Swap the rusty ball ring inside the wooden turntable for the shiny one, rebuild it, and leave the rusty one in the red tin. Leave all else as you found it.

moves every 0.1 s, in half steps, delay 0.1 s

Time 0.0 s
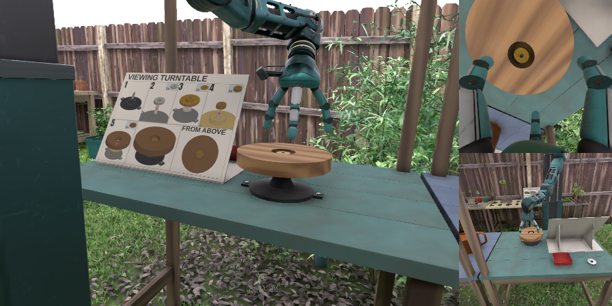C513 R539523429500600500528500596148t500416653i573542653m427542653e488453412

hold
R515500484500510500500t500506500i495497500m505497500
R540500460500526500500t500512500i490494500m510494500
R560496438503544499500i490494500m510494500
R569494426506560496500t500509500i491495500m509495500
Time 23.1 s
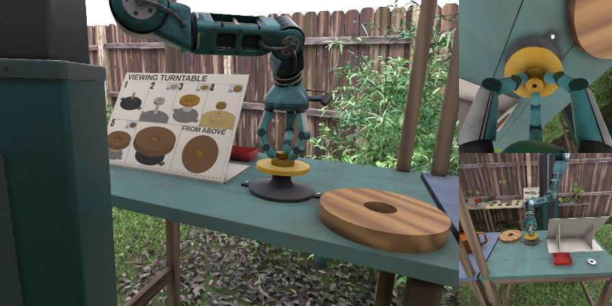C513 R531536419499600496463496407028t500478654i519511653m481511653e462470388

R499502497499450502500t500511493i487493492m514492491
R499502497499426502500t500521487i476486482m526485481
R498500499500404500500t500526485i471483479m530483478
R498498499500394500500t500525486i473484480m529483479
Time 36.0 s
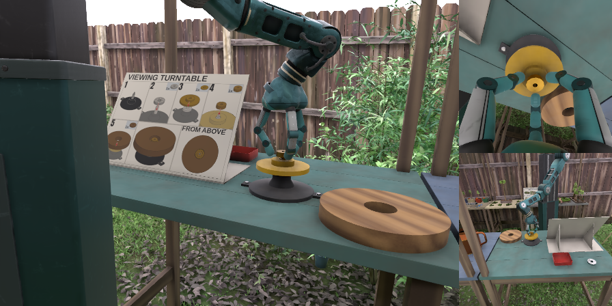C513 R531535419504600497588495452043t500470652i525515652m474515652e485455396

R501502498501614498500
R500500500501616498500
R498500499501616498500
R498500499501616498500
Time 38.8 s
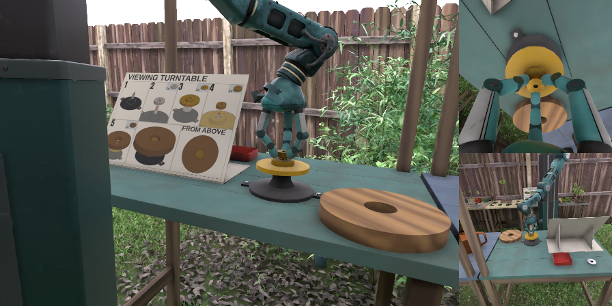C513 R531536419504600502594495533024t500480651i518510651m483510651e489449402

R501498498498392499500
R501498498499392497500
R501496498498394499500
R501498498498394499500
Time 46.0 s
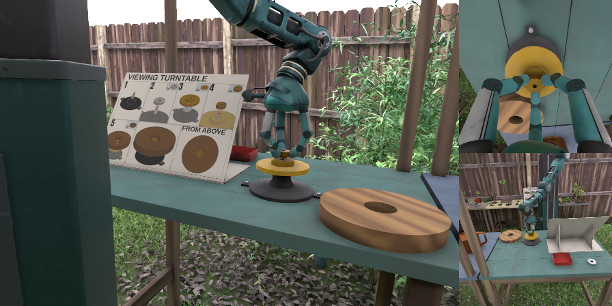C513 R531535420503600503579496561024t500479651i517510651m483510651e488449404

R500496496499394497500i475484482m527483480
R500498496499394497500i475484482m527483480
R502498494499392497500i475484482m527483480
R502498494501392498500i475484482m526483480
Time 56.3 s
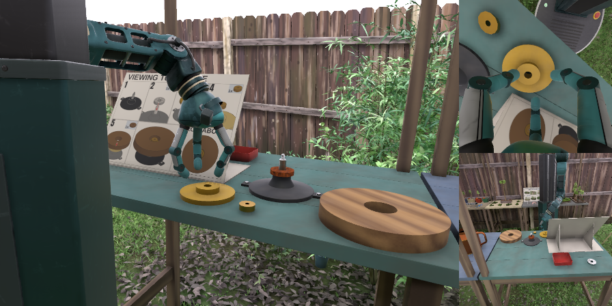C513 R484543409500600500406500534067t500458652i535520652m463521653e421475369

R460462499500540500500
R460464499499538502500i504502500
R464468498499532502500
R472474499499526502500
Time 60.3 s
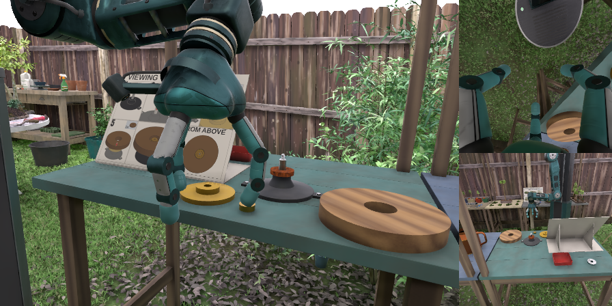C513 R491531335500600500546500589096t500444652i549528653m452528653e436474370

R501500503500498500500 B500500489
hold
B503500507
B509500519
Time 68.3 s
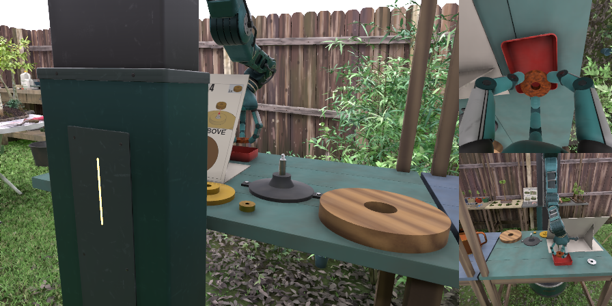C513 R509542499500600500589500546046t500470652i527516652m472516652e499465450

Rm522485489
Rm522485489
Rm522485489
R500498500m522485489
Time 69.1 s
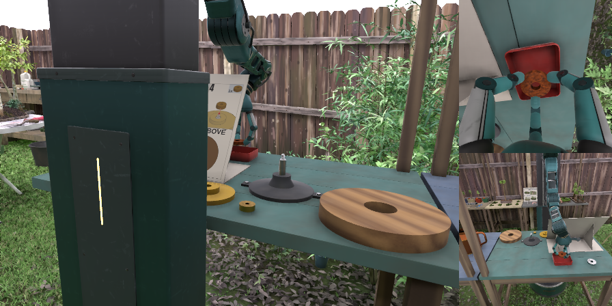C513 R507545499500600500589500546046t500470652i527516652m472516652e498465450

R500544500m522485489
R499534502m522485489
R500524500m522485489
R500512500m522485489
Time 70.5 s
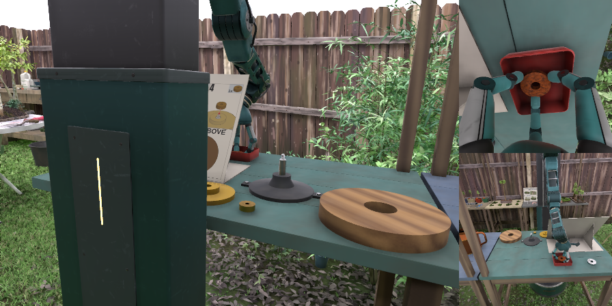C513 R507554499500600500588500547051t500467652i529517652m470517652e500461456

R486454507500510500500t500495500i504502500m496502500
R467470517500520500500m498501500
R452488528500530500500
R444498536500536500500
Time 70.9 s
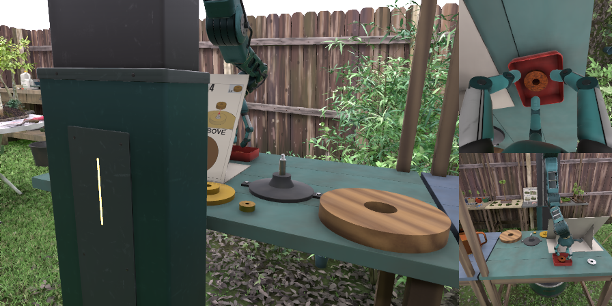C513 R501546503500600500594500535059t500462652i533519652m467519652e496465451

R441500539500538500500
R442498537500538500500
R442500537500540500500
R440500536502540501500m499500500
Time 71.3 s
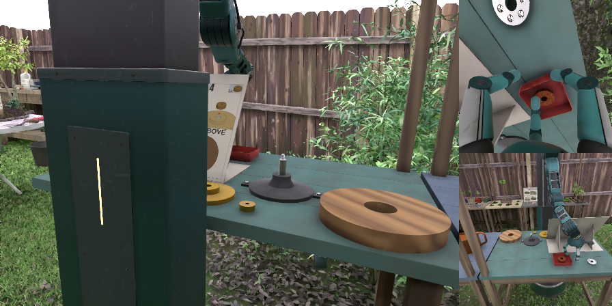C513 R489546511501600499600499507060t500462652i533519652m467519652e491465452

R440502536502540501500
R442504537502538501500
R441506539502538501500
R440506536502538501500
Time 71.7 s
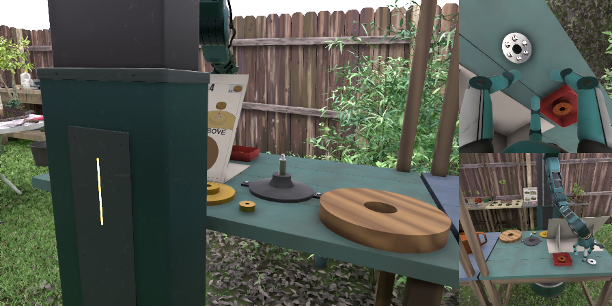C513 R478546518501600499598499482060t500462652i533519652m466519652e487465454

R448504533502534501500
R457504526502528501500
R474502515502518501500
hold
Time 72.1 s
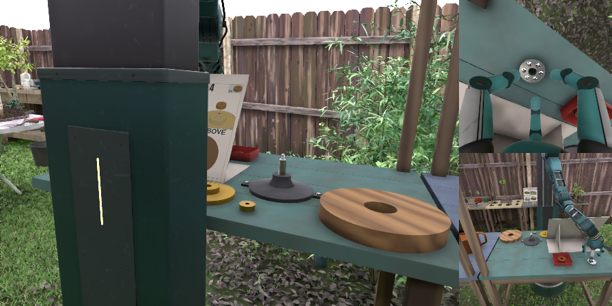C513 R467547525500600500591499459060t500462652i533519652m466519652e482463457

hold
hold
hold
R498506506500512500500t500497500i503501500m498501500
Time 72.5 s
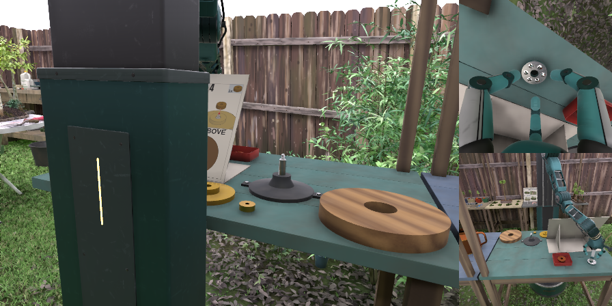C513 R467547525500600500591500458060t500462652i533519652m466519652e482463457

R495512511500522500500t500496500i504502500m497502500
R495516511500518500500
R498520506
R499526502
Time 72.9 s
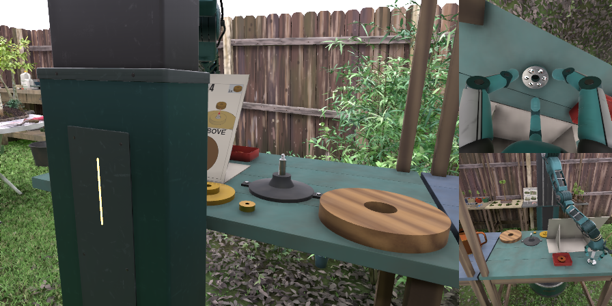C513 R466551527500600500586500448067t500458652i536521652m464521652e481461460

R500528500
R500522500
R502514501
hold
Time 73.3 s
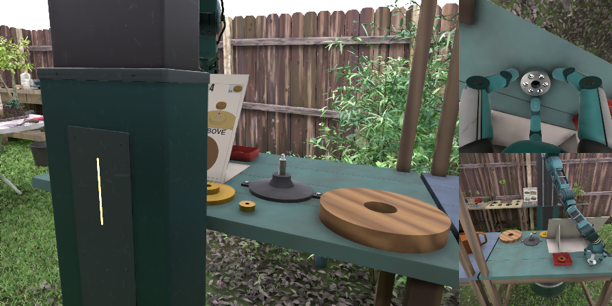C513 R466555527500600500586500449067t500458652i537521652m464521652e481458464

hold
hold
Rt500505500i496498500m504497500
Rt500510500i491495500m509495500
Rt500511500i490494500m510494500
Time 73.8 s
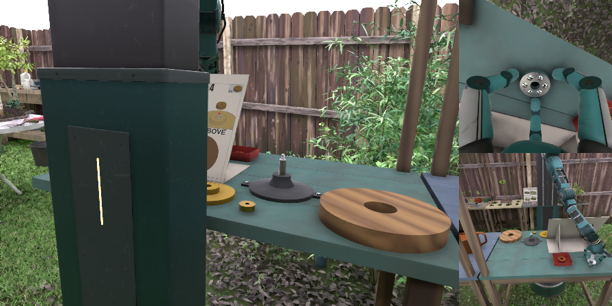C513 R466555527500600500586500448064t500460652i535520652m465520652e481457466

Rt500511500i490494500m510494500
Rt500499500i500500501m501500500
Rt500506498i492496497m510494497
Rt500514494i483490492m519489491
Rt500520492i477487488m524486488
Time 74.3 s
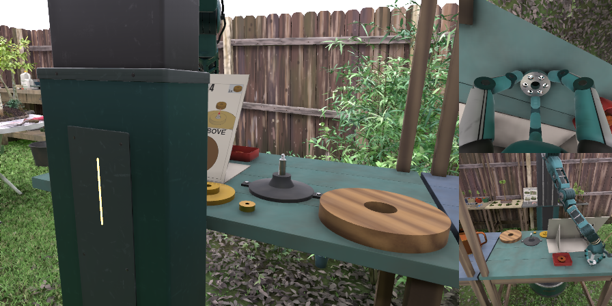C513 R466555527500600500586500449051t500466652i529517653m470517653e481457466

R504492500500496500500i478487490
R514478497500488500500t500518493i479488490
R533470492500476500500
R555468488500460500500
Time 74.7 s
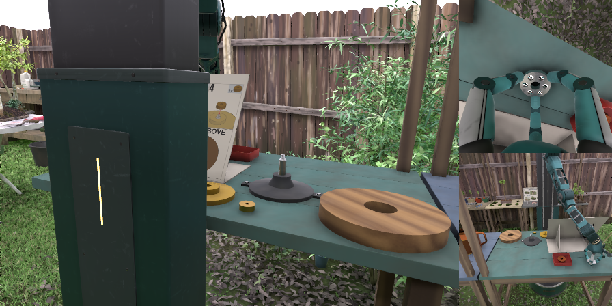C513 R468554527500600500588500452047t500468651i527516651m472516652e482459463

R576470483500444500500m522487490
R591472483500430500500
R598470482499424497500
R602468479499422491500
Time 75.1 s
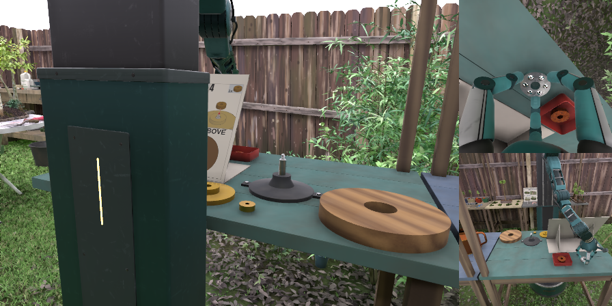C513 R482547523500600501599500488047t500468651i527516651m472516652e490458463

R602472477500422489500
R602474477499422493500
R602476472499420497500
R599478469498420499500
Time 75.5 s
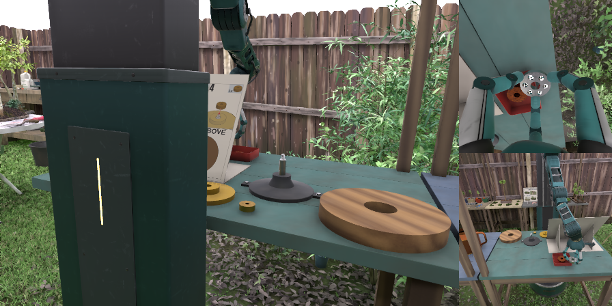C513 R507541517504600503586494550047t500468651i527516651m472516652e502450470

R596480461498420499500
R593478456498420499500
R591480446496420500500
R590484444491420501500
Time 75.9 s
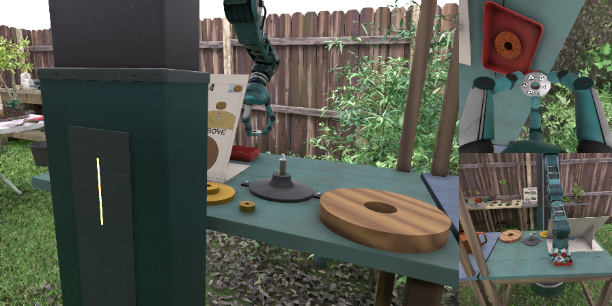C513 R527537508501600505544495590047t500468651i527516651m472516652e509450467

R588486443489422500500
R588484443493420497500
R586482442497420497500
R585480440499422497500
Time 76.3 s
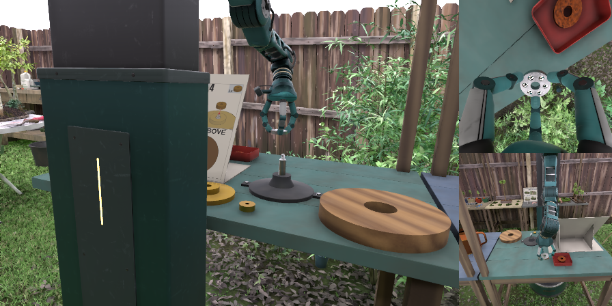C513 R545534496499600500488500599047t500468651i527516651m472516652e511456458

R579480444499428497500m522486489
R566484454499440497500i479487490m522486489
R546490471499458497500m522486490
R522496489m522486490
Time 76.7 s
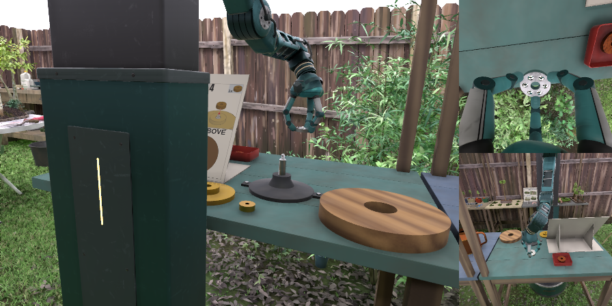C513 R559530486499600500447500585047t500468651i527516651m472516652e510462449

Rm522486490
Ri479487490m522486489
Ri479487490m522486489
Rm522486490 B497500500
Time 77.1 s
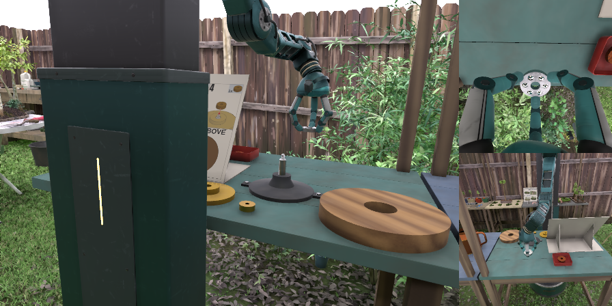C513 R562530484500600499440500580047t500468651i527516651m472516652e510463448

Rm522486490 B489500500
Rm522486490 B477500500
Ri479487490m522486489 B465500500
Ri479487490m522485489 B454500500
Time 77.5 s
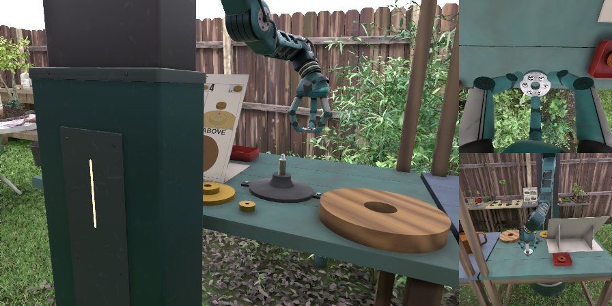C513 R560531481500600499440501580047t500468651i527516651m472516652e508462444

Ri479487491m522485490 B445500500
Ri479487491m522485490 B439500500
Ri479487490m522485489 B435500500
Ri479487490m522485489 B434500500
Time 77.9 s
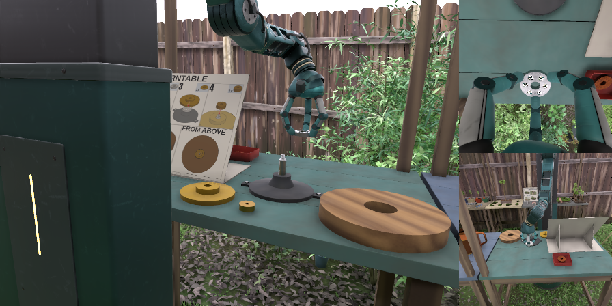C513 R550530460500600499440501580047t500468651i527516652m472516652e499462424

Ri479487490m521485489 B435500500
R500498500i479487490m521485489 B438500500
Ri479487490m521485489 B444500500
Ri479487490m521485489 B453500500
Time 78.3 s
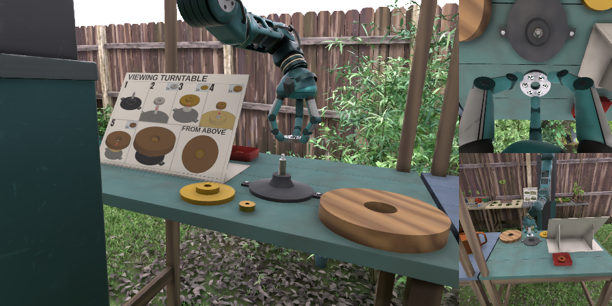C513 R537530432500600500440500580047t500468651i527516652m472516652e484463393

Rm521485490 B463500500
Rm521485490 B474500500
Rm521485490 B486500500
Ri479487490m521485489
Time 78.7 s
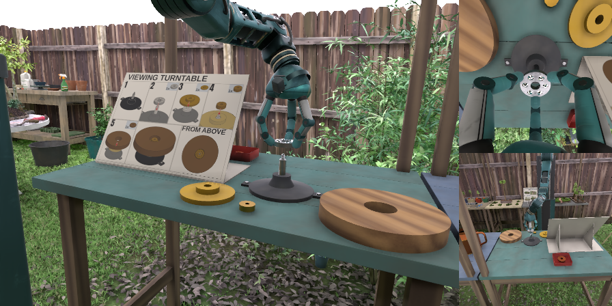C513 R531529419500600500440500580047t500468651i527516652m472516652e479463384

Ri480487490m521485489
Ri480487490m521485489
Ri480487491m521485490
Ri480487491m521485490
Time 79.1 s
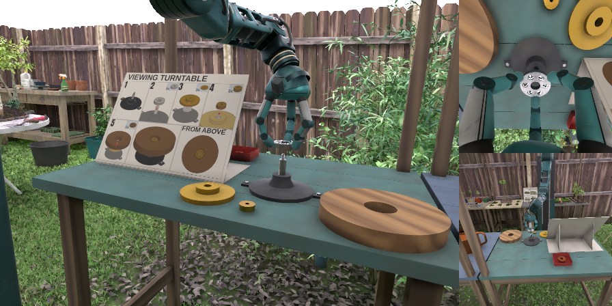C513 R531530419500600499440501580047t500468651i527516651m472516652e479463383

Ri480487491m521485490
Ri480487491m521485490
Ri480487491m521485490
Ri480487491m521485490
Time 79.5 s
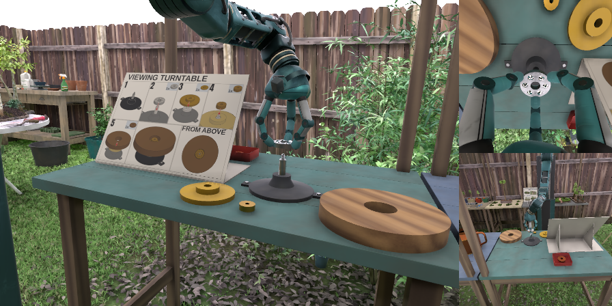C513 R531530419500600500440500580047t500468651i527516651m472516652e479463383

Ri480487491m521485490
R500502500i480486491m521485490
R500514500i480486491m521485490
R500526500i480486491m521484490
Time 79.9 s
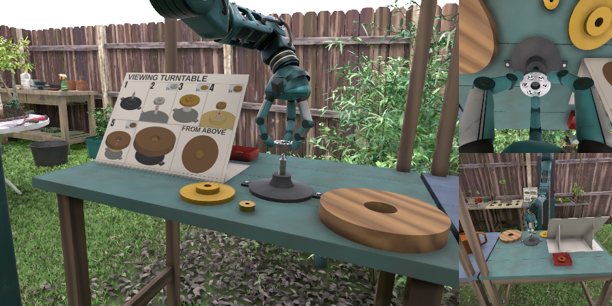C513 R531530419500600499440501580047t500468651i527516651m472516652e479462383

R499530502502500501500i480486490m521484489
R499526502i480486490m521484489
R500524500i480486490m521484489
R501524498i480486491m521484490
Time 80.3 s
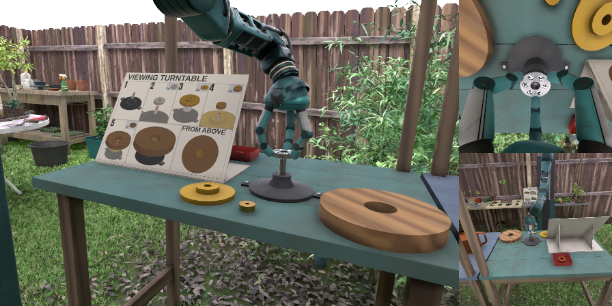C513 R531536419500600500440500580047t500468651i527516652m472516652e480462384

R500530500i480486491m521484490
R500536500i480486490m521484489
R500534500i480486490m521484489
R502522501i480486490m521484489
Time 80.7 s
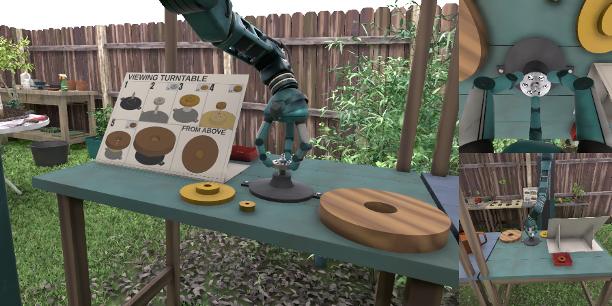C513 R531543419500600500440500580047t500468651i527516652m472516652e482460386

R502510501i480486490m521484489
Ri480486491m521484490
R500500500i480486490m521484490
Ri480486490m521484490
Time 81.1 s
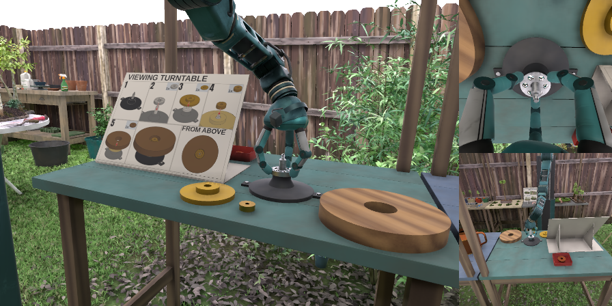C513 R531546419500600500440500580047t500468651i527516652m472516652e483458388

Rt500512496i485490494m515488494
Rt500504499i496497499m505496499
R500498500t500499500i501500500m499500500
Rt500499500
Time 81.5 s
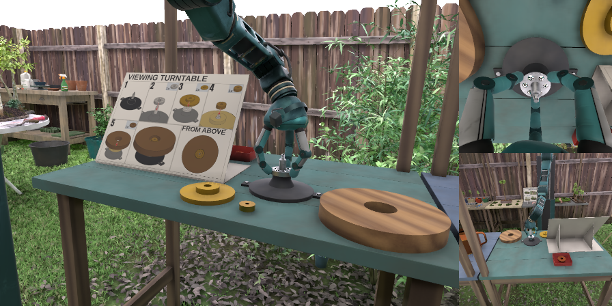C513 R531546419500600500440500580049t500467652i528516652m471516652e483458388

R500490500t500498500i501501500m499501500
R502464501t500498500i502501500m498501500
R500440500t500493500i506504500m494503500
R494438498500498500500t500488500i511506500m490506500
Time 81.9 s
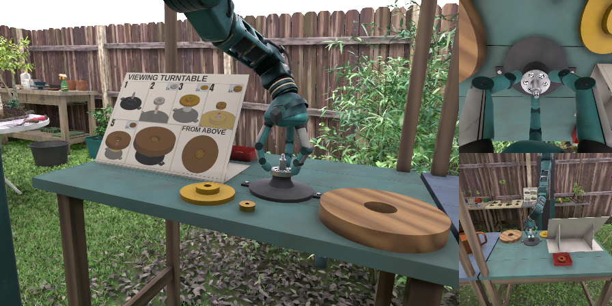C513 R531540420500600500440500580054t500465652i530517652m470518652e481461385

R485448494500496500500t500484500i515508500m486508500
R465470490498490499500t500486500i513507500m488507500
R445490486498484499500
R422502479499476502500
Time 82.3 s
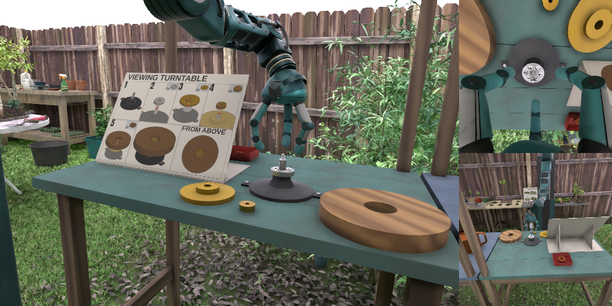C513 R528531419501600500438500578083t500450652i543525652m457525652e476465381

R408510476499472502500m498501500
R405528474500472500500
R408544476500472500500
R413552475499474502500
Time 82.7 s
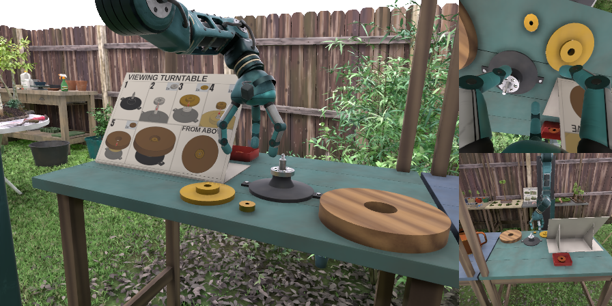C513 R510534414501600500424501565091t500446652i547527652m454527652e463472369

R420550478499476502500
R431544483502478501500
R447534487502484501500
R471518492501492503500
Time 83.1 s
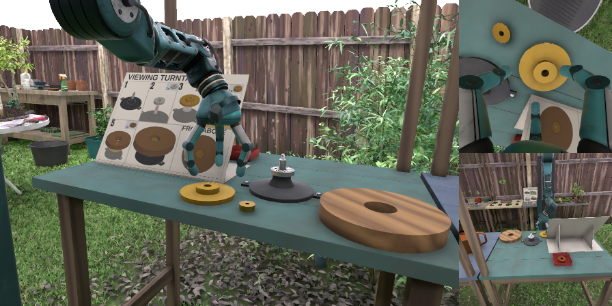C513 R491545410501600500413501549091t500446652i547527652m453527652e453475357

hold
R500500500500500500500
hold
hold
